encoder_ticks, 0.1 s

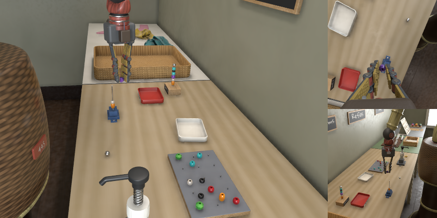R joints -56 20 39 98 -1 22 113, 306 413 183, 1 0 -100, -82 -57 -1, 17. Torso joints 411. Camera 471 -476 531, -1 88 -47, 100 4 5
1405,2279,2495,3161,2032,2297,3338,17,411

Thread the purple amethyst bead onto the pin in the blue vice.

1365,2284,2490,3152,2050,2308,3354,0,411
